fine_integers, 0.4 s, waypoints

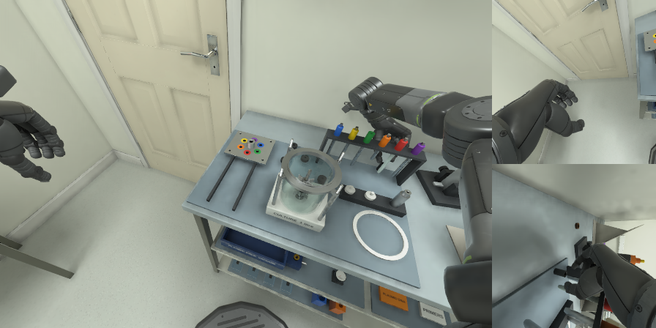R 457 -566 858, -63 10 -77, -5 -100 -8, 18, tips 15 24 124, 15 70 125, 6 44 74, -10 40 66, -22 40 59. L 414 247 1057, 0 0 -100, -100 -9 0, 39, tips 15 -20 125, 21 -74 126, 4 -74 125, -12 -75 122, -27 -77 109. Base. Head -13 41. Camera 133 -19 1301, 65 -16 -74, -22 -98 3
45679,-56608,85842,-28689,330,10223,1836,1498,2353,12448,1534,7023,12534,607,4356,7392,-970,4049,6581,-2176,3961,5910,41400,24680,105720,23148,-21215,-30,3928,1488,-1970,12463,2092,-7388,12566,411,-7409,12505,-1235,-7502,12166,-2726,-7691,10934,0,0,0,-2196,7210

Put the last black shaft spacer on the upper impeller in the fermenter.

45388,-56463,83467,-28683,339,10221,1675,1492,2391,12450,1527,6807,12485,586,4363,7393,-974,4012,6533,-2163,3960,5914,41400,24653,105721,23145,-21210,-24,3972,1501,-1937,12468,2089,-7408,12569,414,-7428,12510,-1240,-7527,12162,-2732,-7738,10930,0,0,4,-2174,7206
